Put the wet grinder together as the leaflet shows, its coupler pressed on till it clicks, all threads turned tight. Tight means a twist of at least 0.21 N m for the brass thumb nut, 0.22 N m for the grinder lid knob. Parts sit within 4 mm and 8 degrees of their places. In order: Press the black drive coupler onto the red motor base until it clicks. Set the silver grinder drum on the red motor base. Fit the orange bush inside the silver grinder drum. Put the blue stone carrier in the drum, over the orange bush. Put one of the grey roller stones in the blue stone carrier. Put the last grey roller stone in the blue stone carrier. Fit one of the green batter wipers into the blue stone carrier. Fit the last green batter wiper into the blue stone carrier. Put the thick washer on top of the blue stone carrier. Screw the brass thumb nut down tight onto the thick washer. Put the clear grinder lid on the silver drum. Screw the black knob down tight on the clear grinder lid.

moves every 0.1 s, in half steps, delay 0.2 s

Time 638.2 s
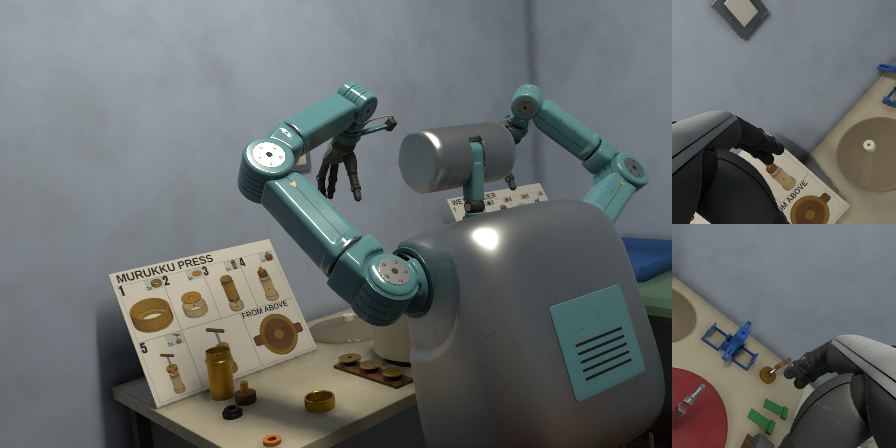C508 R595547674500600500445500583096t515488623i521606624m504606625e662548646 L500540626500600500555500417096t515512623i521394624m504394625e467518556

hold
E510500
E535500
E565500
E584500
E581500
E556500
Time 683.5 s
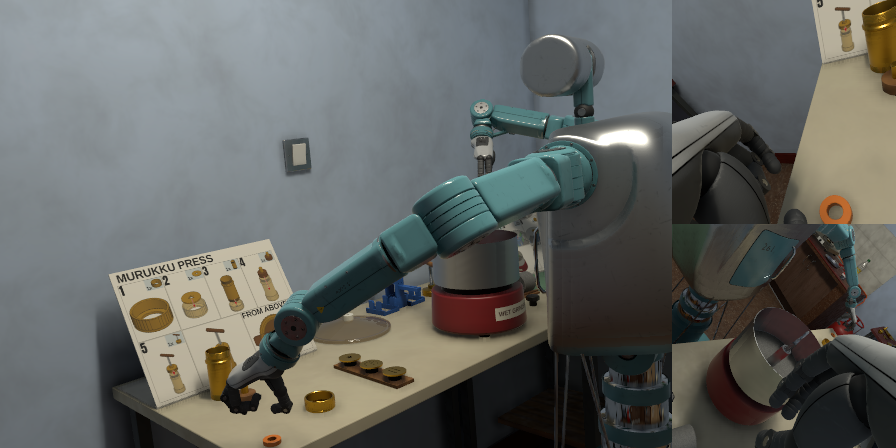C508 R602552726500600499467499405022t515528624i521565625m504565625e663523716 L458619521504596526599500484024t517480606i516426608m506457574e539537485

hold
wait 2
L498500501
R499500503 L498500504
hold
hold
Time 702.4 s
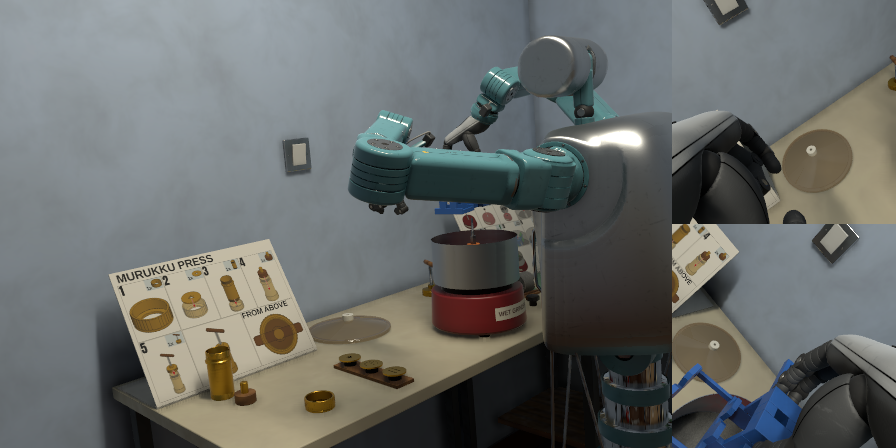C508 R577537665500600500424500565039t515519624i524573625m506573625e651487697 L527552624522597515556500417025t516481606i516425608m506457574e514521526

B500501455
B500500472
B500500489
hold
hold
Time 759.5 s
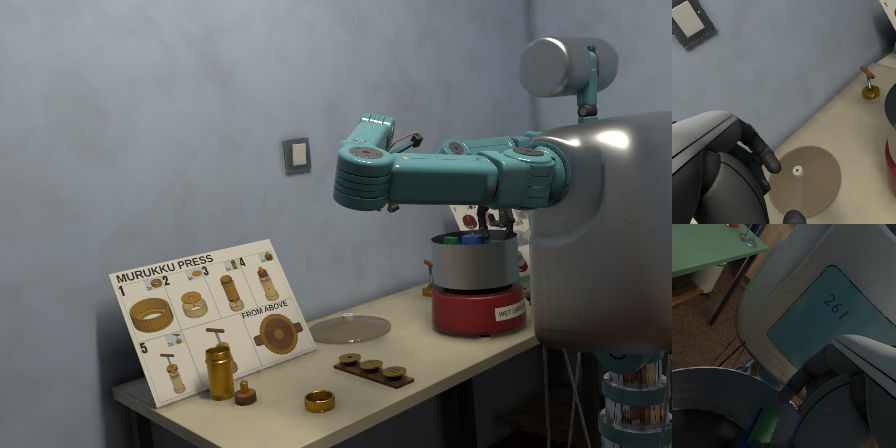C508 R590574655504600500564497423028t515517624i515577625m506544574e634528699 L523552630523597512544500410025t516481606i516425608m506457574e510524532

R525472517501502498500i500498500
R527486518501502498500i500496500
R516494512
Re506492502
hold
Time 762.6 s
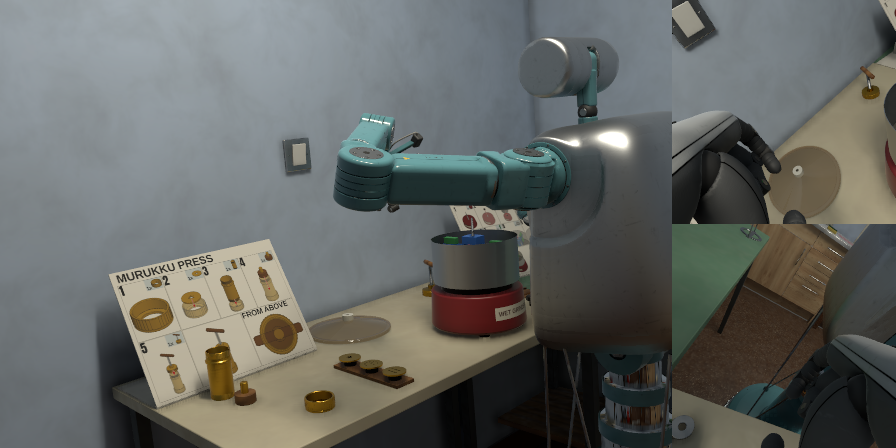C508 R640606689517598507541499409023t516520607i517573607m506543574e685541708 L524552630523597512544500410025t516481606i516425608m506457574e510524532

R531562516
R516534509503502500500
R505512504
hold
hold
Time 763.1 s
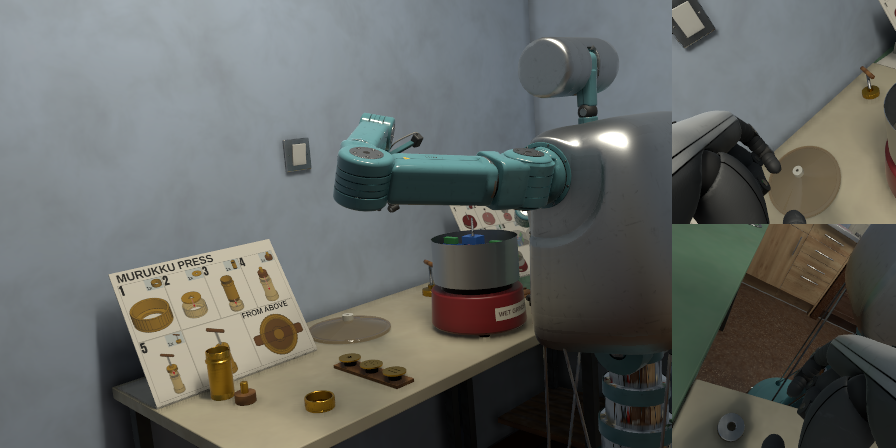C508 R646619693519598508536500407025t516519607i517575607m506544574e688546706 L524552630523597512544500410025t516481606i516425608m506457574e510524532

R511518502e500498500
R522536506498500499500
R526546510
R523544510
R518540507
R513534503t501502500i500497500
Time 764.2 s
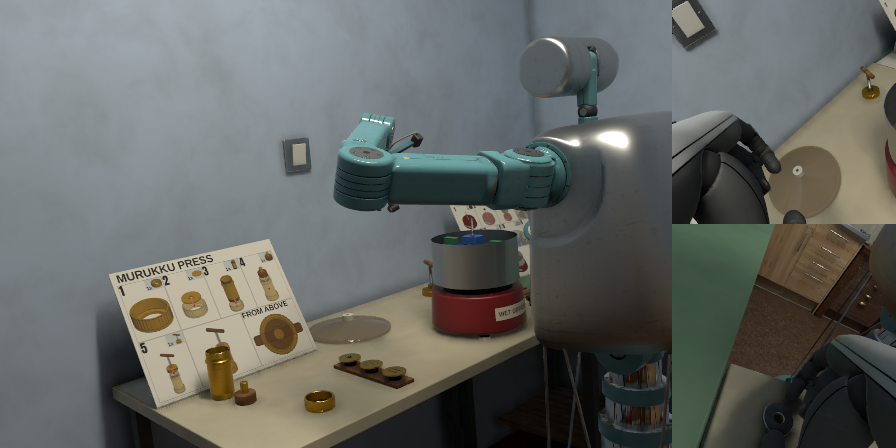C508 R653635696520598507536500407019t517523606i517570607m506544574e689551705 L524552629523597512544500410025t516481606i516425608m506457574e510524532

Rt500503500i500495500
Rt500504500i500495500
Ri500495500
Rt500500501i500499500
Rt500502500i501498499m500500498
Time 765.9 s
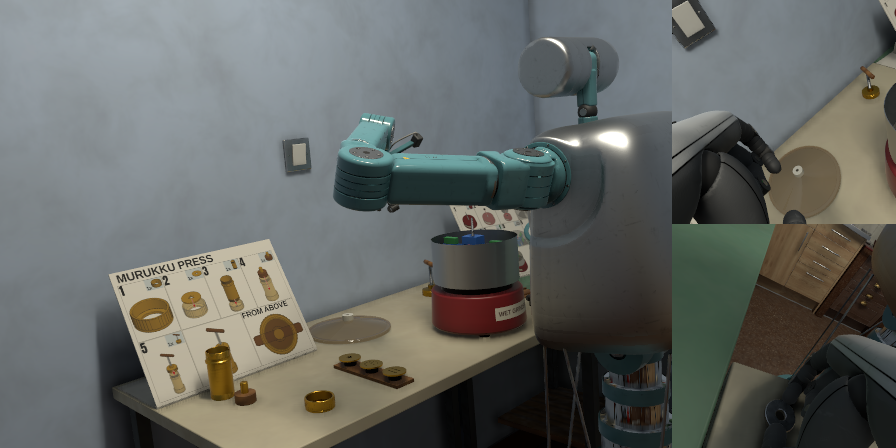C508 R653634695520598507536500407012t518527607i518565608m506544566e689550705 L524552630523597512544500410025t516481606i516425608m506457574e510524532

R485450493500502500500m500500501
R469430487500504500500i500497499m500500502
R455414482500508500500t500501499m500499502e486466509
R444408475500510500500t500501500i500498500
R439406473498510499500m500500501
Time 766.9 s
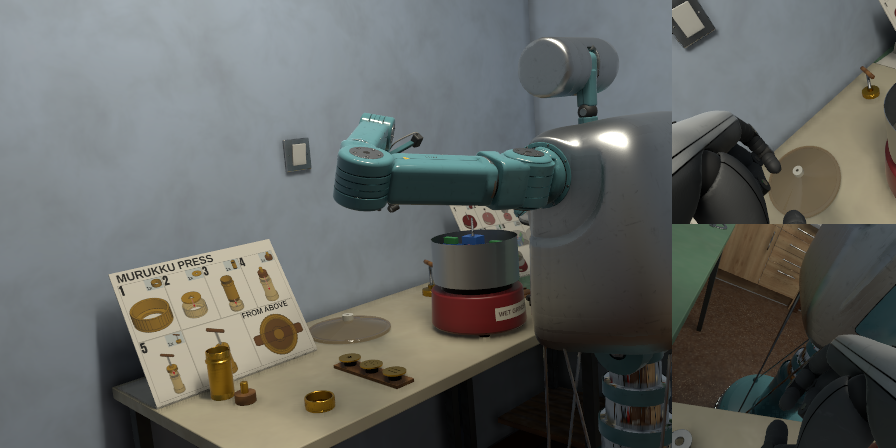C508 R631596686520598506525500403004t518531607i518558608m506543574e680538709 L524552630523597512544500410025t516481606i516425608m506457574e510524532

R472468489t500503500i501495500
R494494498499502502500t500503500
Rt500503500
Rt500504500i500499500
Rt500504500
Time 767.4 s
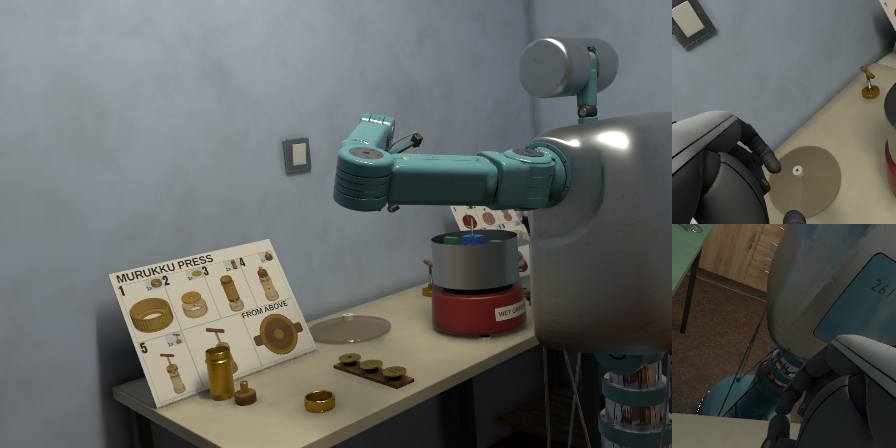C508 R624587683521598504521500402000t518536607i520552608m506544574e674534709 L524552630523597512544500410025t516481606i516425608m506457574e510524532

R503506503t500497500i499508500
R515518510t500491500i498513500
R528534517500502500500t499485500i497517500
R537554522500506500500t499486500i498517500
R541568526500512500500t499489501
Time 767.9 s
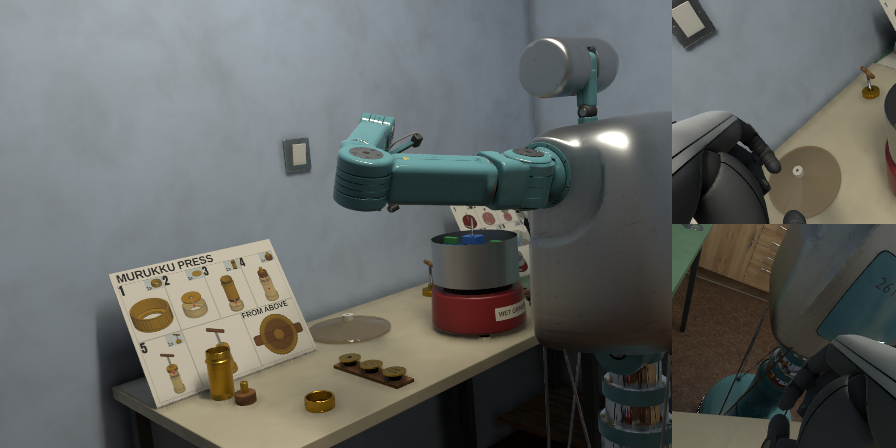C508 R627591685520598504520499402008t517531607i518563608m506544574e677535709 L524552629523597512544500410025t516481606i516425608m506457574e510524532

R546576529500516500500t499493500
R546580532500518500500
R548580534502518501500t500499499e540518490
R544572528503514500500
R537558522501510498500
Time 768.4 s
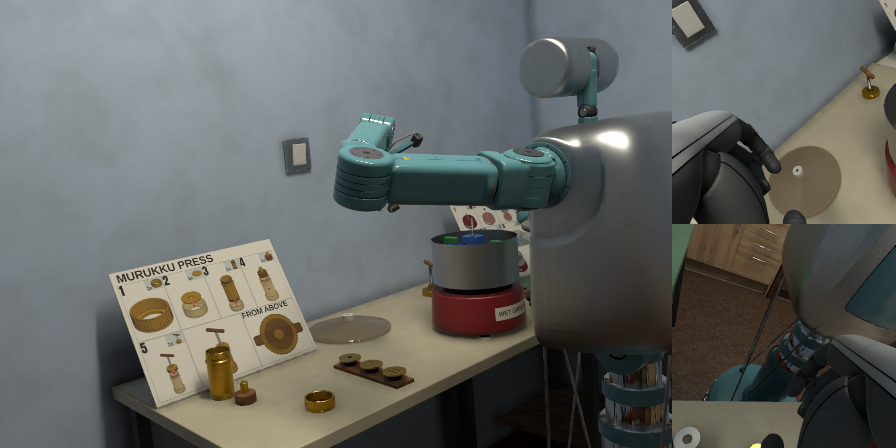C508 R638610692521598501507499400025t516519607i517575608m506544574e688542707 L524552630523597512544500410025t516481606i516425608m506457574e510524532

R526542512
R513522506
R502506501502500501500
R498500499
hold
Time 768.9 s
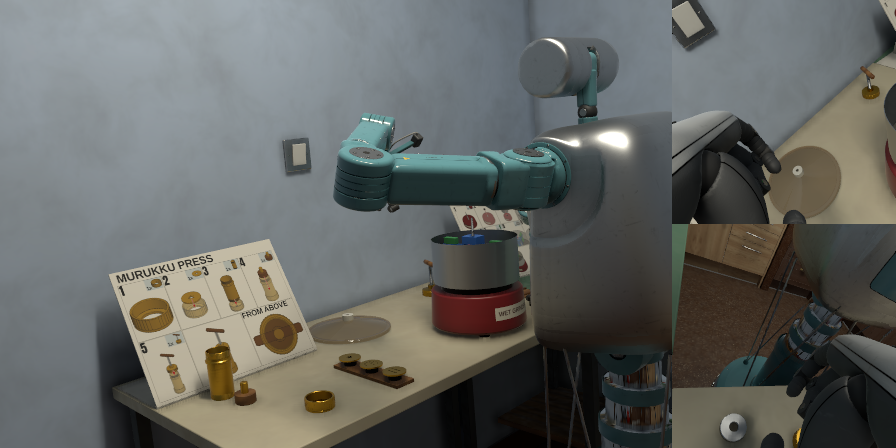C508 R644619695521598500502500400025t517520606i517575608m506544574e691545706 L524552630523597512544500410025t516481606i516425608m506457574e510524532

R500500500
R508514499
R520532499
R525544498
R525546498
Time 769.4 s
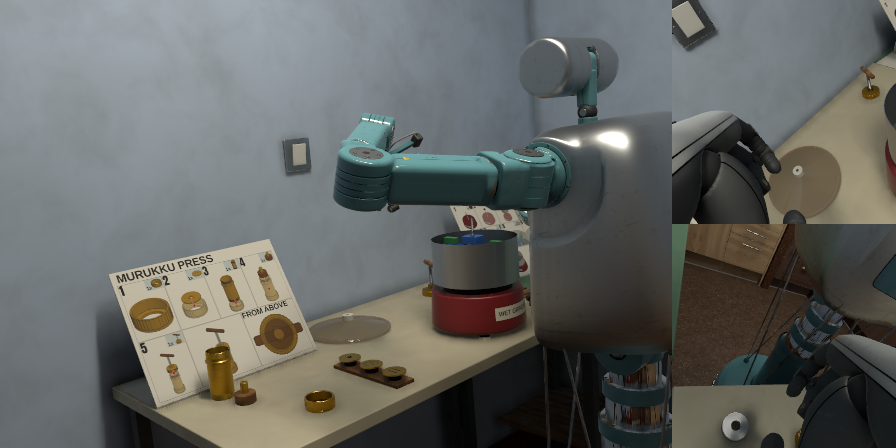C508 R646622695521598501502500400025t517520606i517575608m506544574e693546705 L524552629523597512544500410025t516481606i516425608m506457574e510524532

R518542497
R514536499t500501500i500498500
R508532499t500504500i500495500
R508532499i500495500
R504522498i500495500
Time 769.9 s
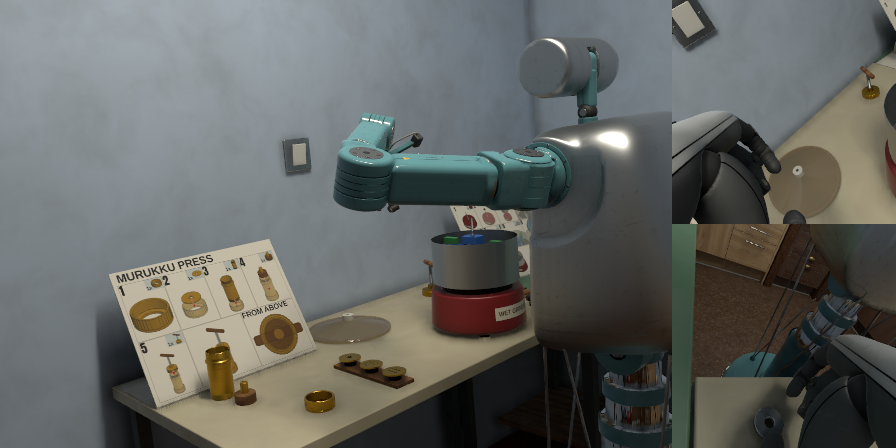C508 R650633695521598501502500400023t517521607i517573608m506544574e693550704 L524552630523597512544500410025t516481606i516425608m506457574e510524532

Rt500502500i500495500
Rt500503500i500495500
Ri501495500
Rt500504500i500495500
Ri500495500
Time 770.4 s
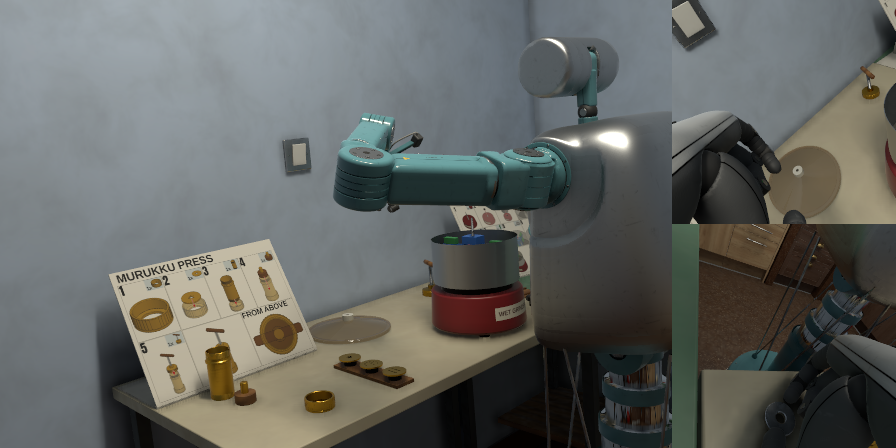C508 R651635695521598501502500400015t517525606i517565607m506544574e693551704 L524552629523597512544500410025t516481606i516425608m506457574e510524532

Rt500499500i500500501
R502504501t500501500i500498499m500500499
Rt500503499i501497498m500500497
hold
Ri501496499m500500497
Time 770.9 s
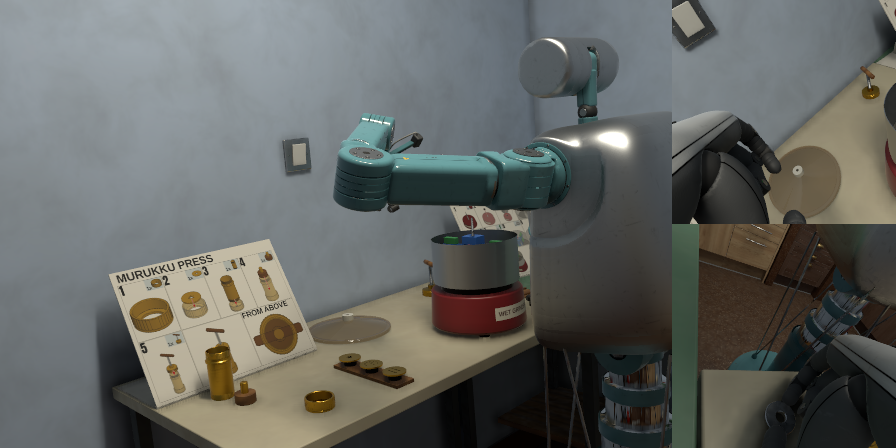C508 R651635695521598501502500400013t517526606i518564608m506544573e693551704 L524552629523597512544500410025t516481606i516425608m506457574e510524532

Rm500500497
hold
R501502498m500500497
hold
R503500500m500500497
hold
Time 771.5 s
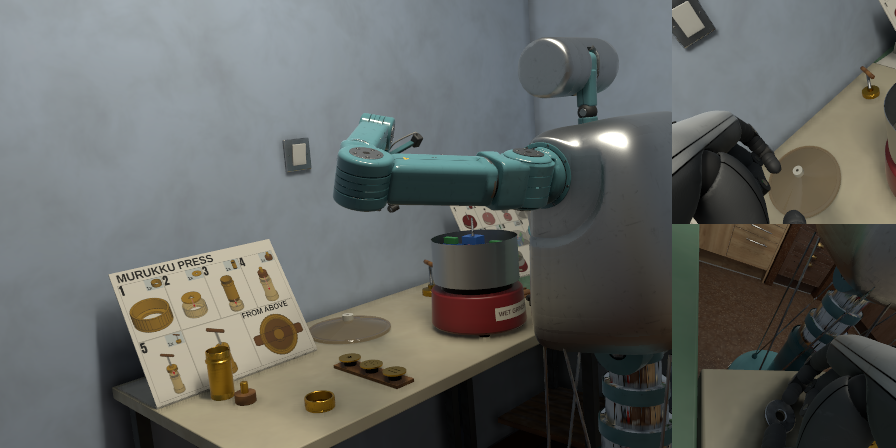C508 R651635695521598501502500400012t518527606i518564608m506544568e693551704 L524552630523597512544500410025t516481606i516425608m506457574e510524532

hold
R500500500t499500500i500496499m500501499
Ri500497499
R499498502m500500501
R499498502m500499502
R500496500t499501499
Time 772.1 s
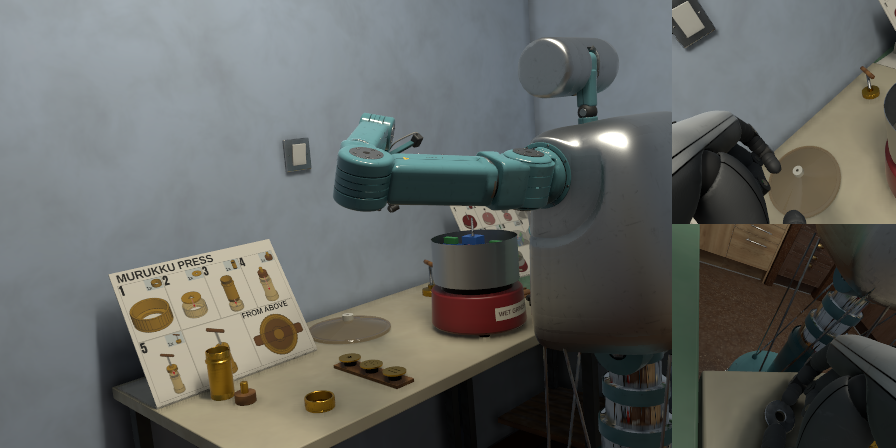C508 R651635695521598501502500400013t518526607i518564608m506545565e693551704 L524552629523597512544500410025t516481606i516425608m506457574e510524532

R500494500
R500488500
R500488500
hold
hold
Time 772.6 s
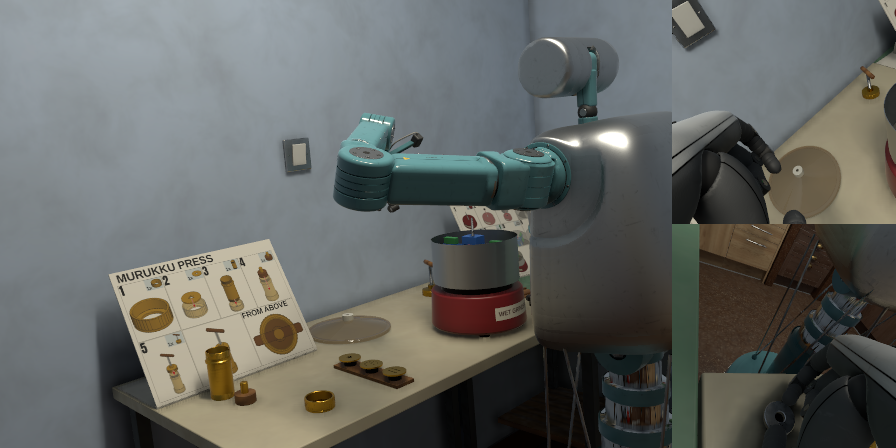C508 R651633695521598501502500400012t517526606i518564608m506543567e694550704 L524552630523597512544500410025t516481606i516425608m506457574e510524532

R500500500
hold
R498498499
R498478499e503484503
R494450498
R478426492
R462412483
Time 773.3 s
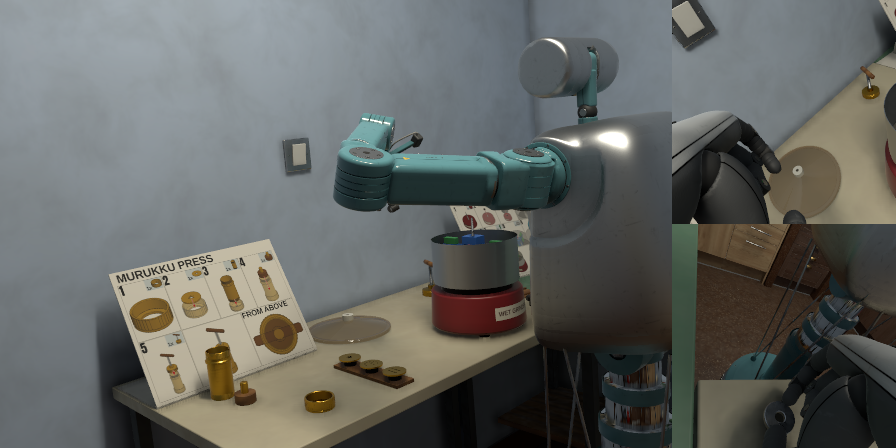C508 R650628695521598501502500400012t517526606i518564608m506543567e695547704 L524552630523597512544500410025t516481606i516425608m506457574e510524532

R447406478
R442404476
R440404474e464466514
R437406475i501497498
R433408473t500502499i501496498
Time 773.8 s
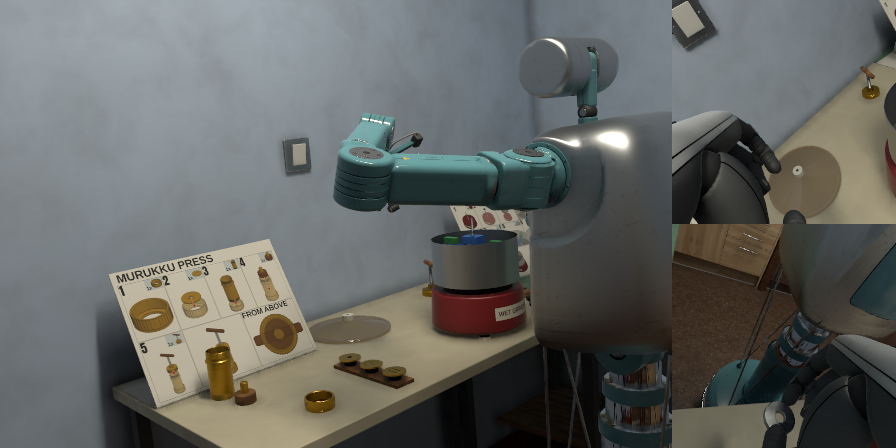C508 R637604689521598501502500400012t517526606i518564608m506543567e690540707 L524552630523597512544500410025t516481606i516425608m506457574e509524532

R429412472m500501499
R426414472t500503499
R422418474i501495498
R417422473m500500499e418462500
R415426473e415460495
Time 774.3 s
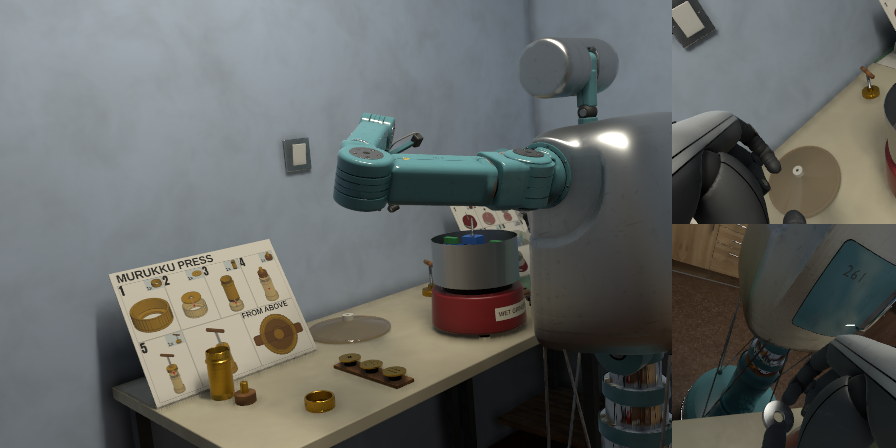C508 R619581682521598501502500400012t517527607i518564608m506544566e674532709 L524552630523597512544500410025t516481606i516425608m506457574e509524532

R413430472i500495498m500500498e414466489
R410434472e412468482
R405440473e405466473
R400450471e401472464
R400474471e404486458
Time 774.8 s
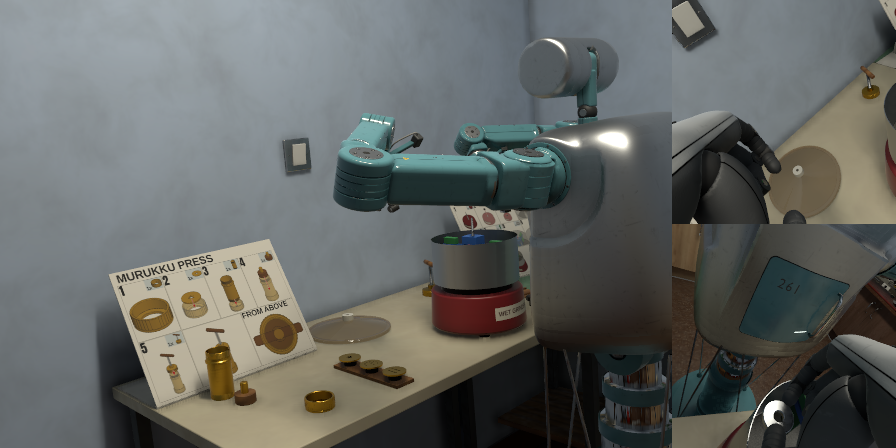C508 R596563675521598500502500400012t518527607i518564608m506544564e650523705 L524552630523597512544500410025t516481606i516425608m506457574e510524532

R402496473e406496453
R418516479
R435528483
R463524491
R486512498t499501498i501496499m500500501
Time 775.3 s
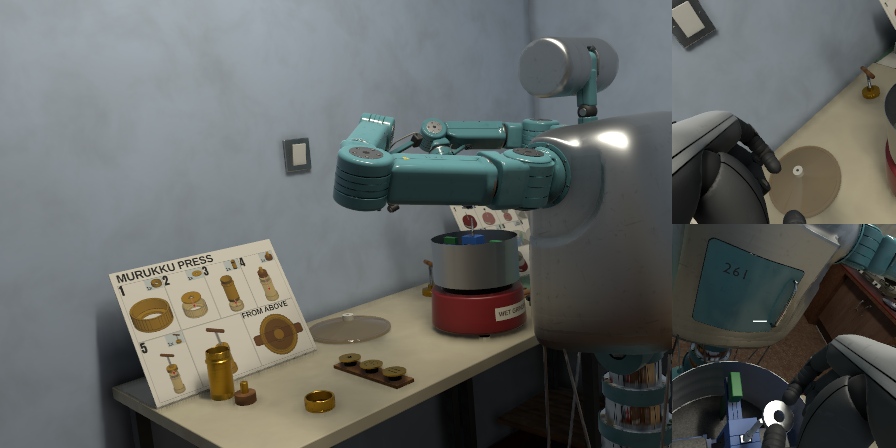C508 R573562669521598500502500400012t518527607i518564608m506544564e628522694 L524552629523597512544500410025t516481606i516425608m506457574e510524532

hold
Rm500500502
R500500500m500500502
R507502501m500500502
R527504500
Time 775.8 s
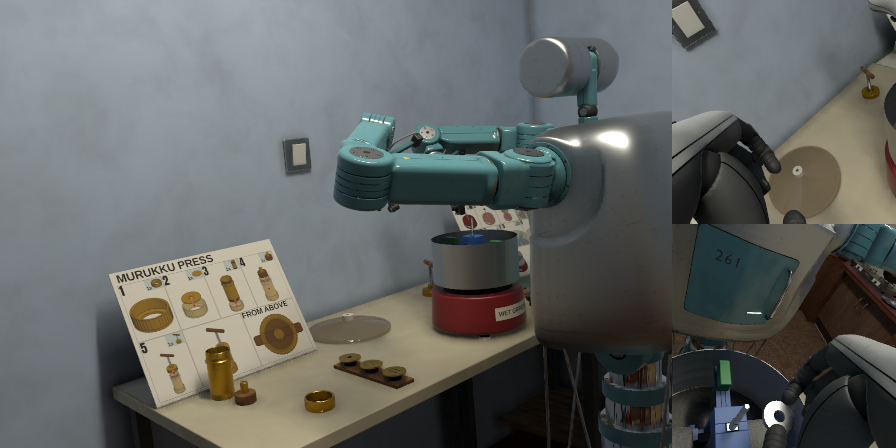C508 R571563668521598500502500400012t517527606i518564609m506544566e626523693 L524552630523597512544500410025t516481606i516425608m506457574e510524532

R540510500
R533516499
R517524499
R506536500e510512506
R502542501
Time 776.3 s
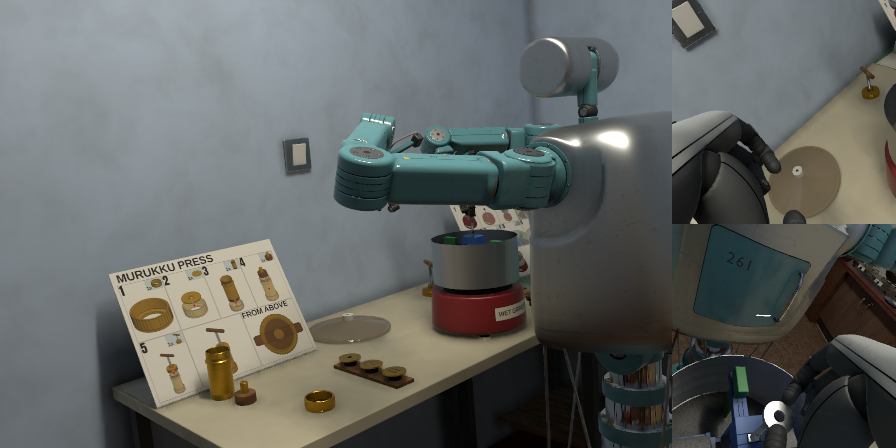C508 R578567668521598501502500400012t517527606i518564609m506544567e633525698 L524552630523597512544500410025t516481606i516425608m506457574e510524532

R500540500
R500534500
R500530500
R500524500
hold
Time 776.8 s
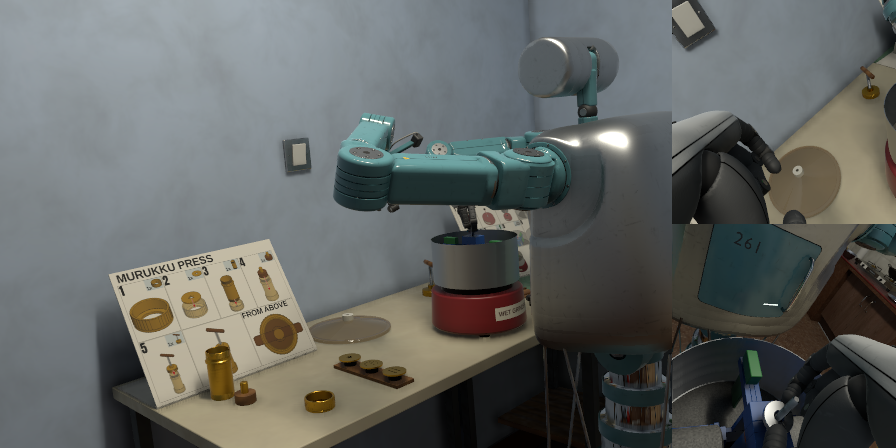C508 R578576668521598500502500400012t517527606i518564609m506544567e633529698 L524552630523597512544500410025t516481606i516425608m506457574e510524532

R500504500
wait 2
Rt500501499i500498499
Rt500501500i500499500
Rt500499500i500501500
Rt500498500i500502500
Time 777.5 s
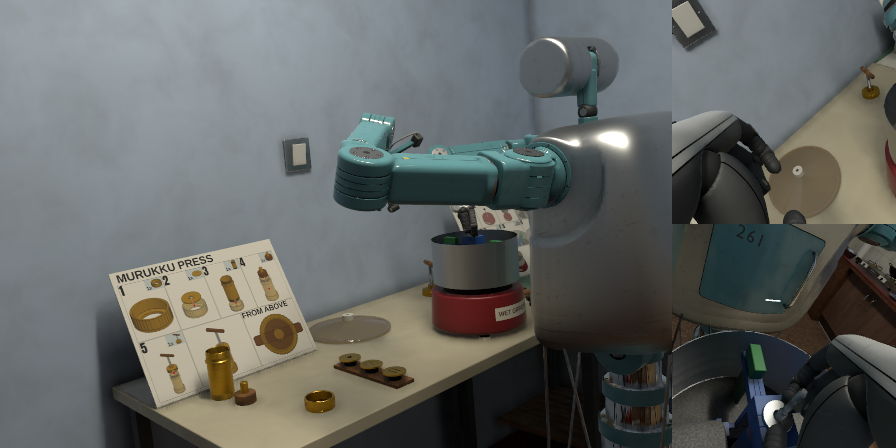C508 R578578668521598500502500400012t517527606i518564608m506544567e633530698 L524552629523597512544500410025t516481606i516425608m506457574e510524532

Rt500497500i500503500
Rt500496500i500503500
Rt499493502i499507500m500500502
Rt499493501m500499504
Rt499494500m500499505
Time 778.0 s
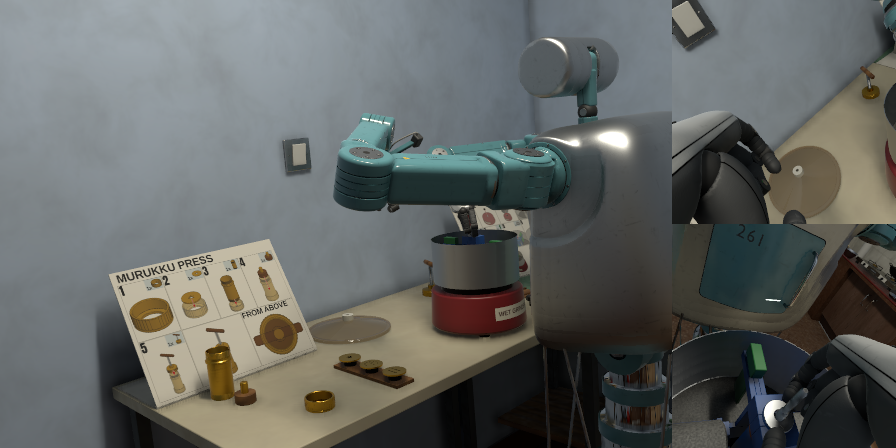C508 R578578668521598501502500400019t517522607i518568608m506544568e633530698 L524552629523597512544500410025t516481606i516425608m506457574e510524532

Rm500500505
Rt500498499m500500503
Rt501499499
R500490500t499497500i499503500m500500501
R500466500t499496500
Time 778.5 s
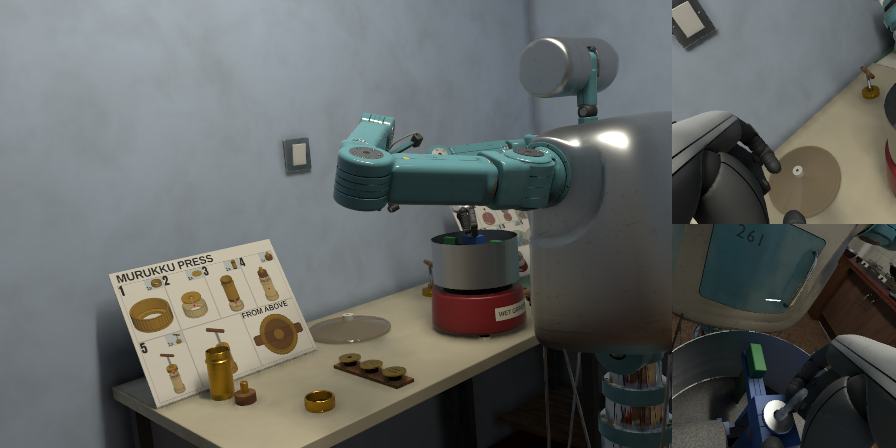C508 R578578668521598501502500400026t516517606i517572608m506544574e633530698 L524552629523597512544500410025t516481606i516425608m506457574e510524532

R509440502499502502500t499499500e512466505
R526428507500506503500t501502499e535458515
R549432516500508506500t501503499e561464527
R574448525499510507500e586476535
R591472529499512507500t500501500e610490538
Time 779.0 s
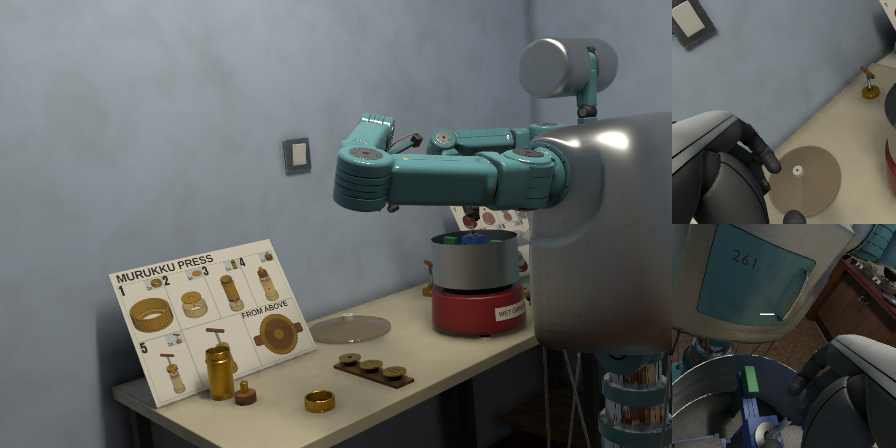C508 R583564670518598500499500400027t516517606i516575608m506544574e640523701 L523552629523597512544500410025t516481606i516425608m506457574e510524532

R599498533500514506500
R597526534500512506500
R587552534500512506500
R573570532499512507500
R560584528499512507500e588538500
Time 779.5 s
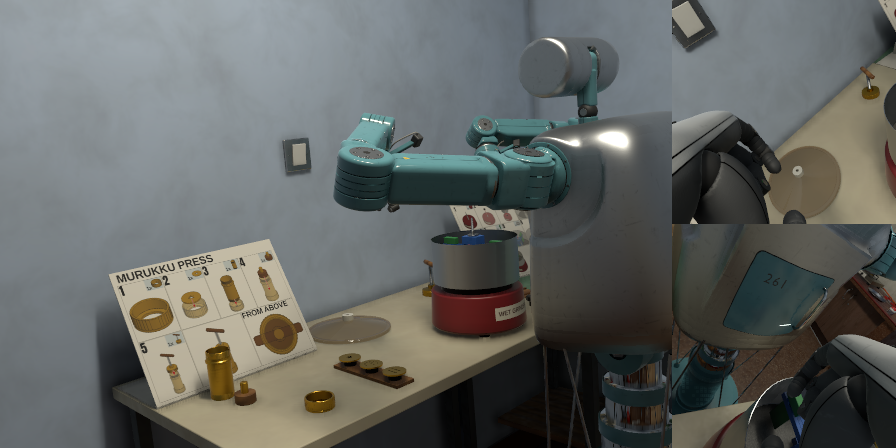C508 R606566678512599499488500401026t516518606i516575608m506544574e669526709 L524552630523597512544500410025t516481606i516425608m506457574e510524532

R551594526502512507500e575534493
R540598524502512507500e563534491
R534600522502514507500
R533604520502514507500
R531602519502512507500
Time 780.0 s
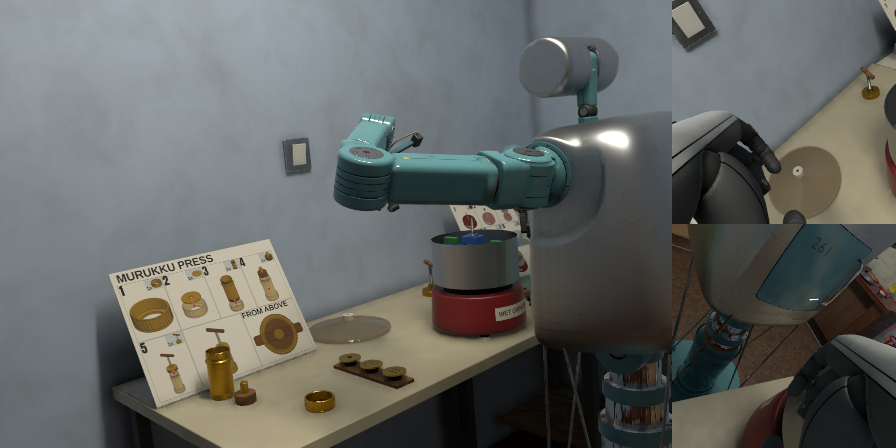C508 R619590685505600498476500403026t516518606i516575608m506544574e688536707 L524552629523597512544500410025t516481606i516425608m506457574e510524532

R530600518502512507500
R525592514503510505500
R520578507e511518494
R513556503
R506528502
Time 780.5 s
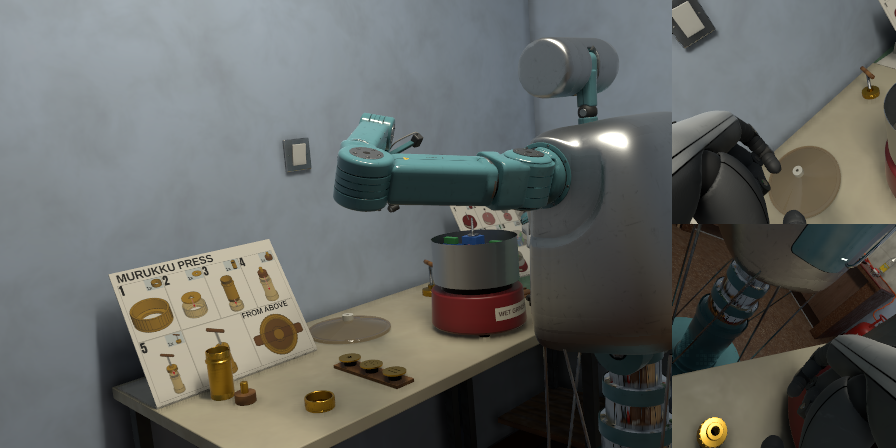C508 R626614688500600500468500405026t516518606i516575608m506544574e696544704 L524552630523597512544500410025t516481606i516425608m506457574e510524532

hold
hold
hold
R507520495
R514542493
R517552493
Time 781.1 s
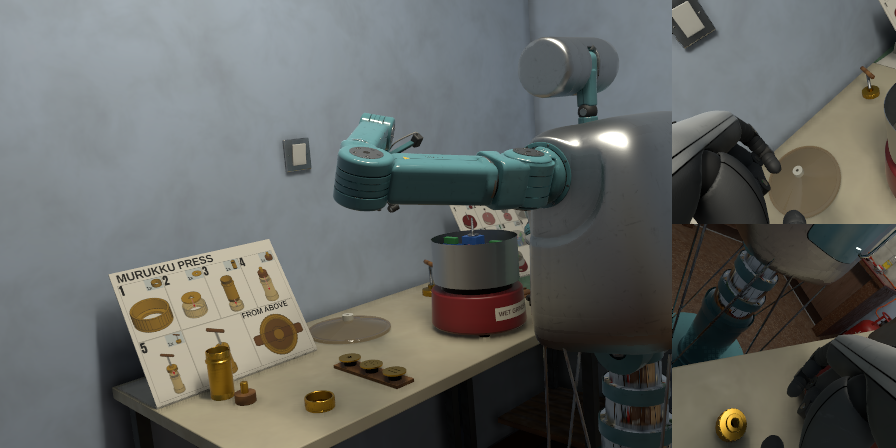C508 R627618689500600500468500405026t516518606i516575608m506544574e696545704 L524552630523597512544500410025t516481606i516425608m506457574e510524532

R515548495
R511542496
R504536498t500503500i500497500
R501532498499500502500t501505500i501495500
R500530500i501494500
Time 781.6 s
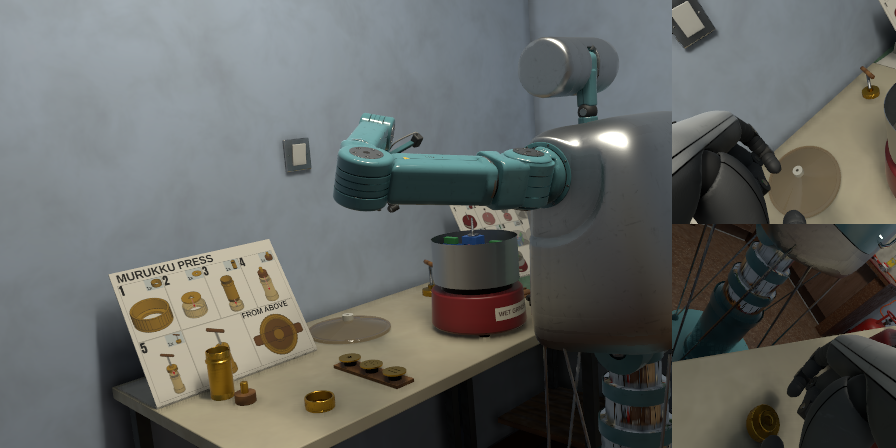C508 R630630687500600500468500405026t516518606i516575608m506544574e696550703 L524552630523597512544500410025t516481606i516425608m506457574e510524532

R500520500i501494500
Ri500495500
Rt500501500i500495500
Rt500503500i500495500
Rt500504500i500495500
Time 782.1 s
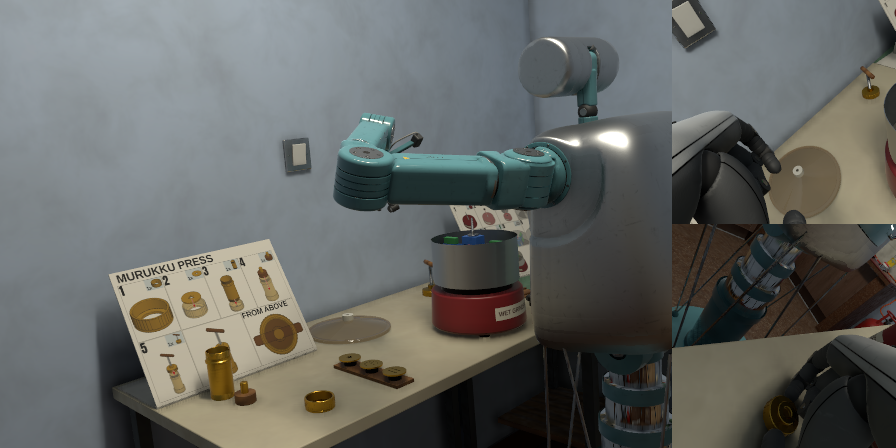C508 R630635687499600499468499405018t517523606i517567607m506544574e695552703 L524552629523597512544500410025t516481606i516425608m506457574e510524532

Rt500501500i500499500
Rt500502499i500498499m500500499
Rt500504498i500496498m500500497
Ri501495498
R500500500t501505499i501494498m500500497
R500496500m500500497
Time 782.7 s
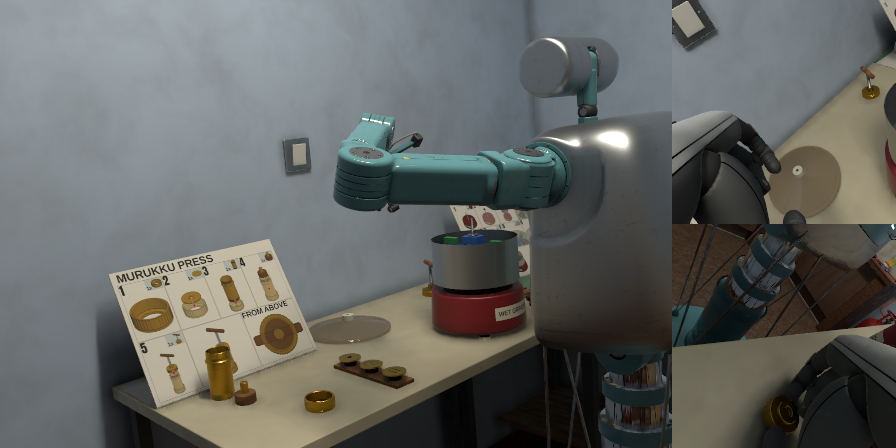C508 R630635687499600500468500405014t517525606i518565607m506544572e695552703 L524552629523597512544500410025t516481606i516425608m506457574e510524532

R500478500m500500497
R497450500e510474504
R490424502500502500500t500504498m500500497e513464503
R480404504500504500500e510462504
R475392507500506500500e507462504
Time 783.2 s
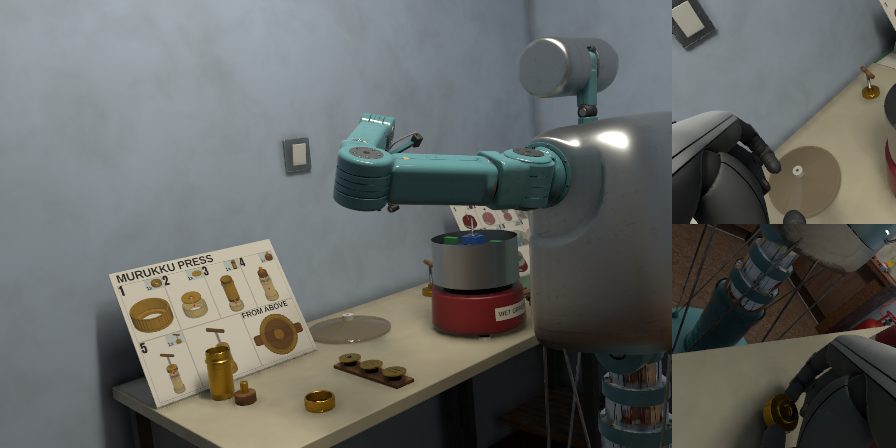C508 R630628687499600500468500405013t518526607i517565607m507544568e697547704 L524552630523597512544500410025t516481606i516425608m506457574e510524532

R472388508500506500500m500500497e502466504
R469390508498506499500e492466506
R465390507498506499500e485466508
R460392503500506500500m500501498e475466510
R455394500500506500500e470466511
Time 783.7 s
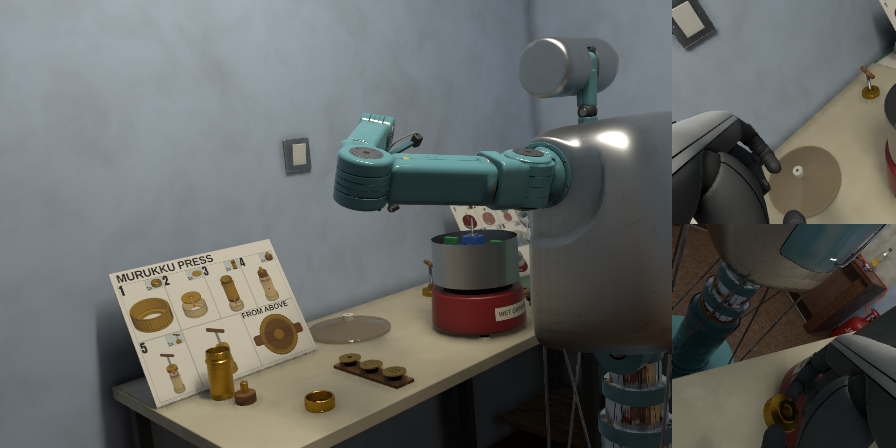C508 R623601689500600500463500407013t518526607i517566608m507544564e696538705 L524552630523597512544500410025t516481606i516425608m506457574e510524532

R447398494500506500500e457466513
R438404489500506500500e446466514
R428414479500504500500e433468513
R419426472500506500500e423466510
R411440462500506500500e415470506
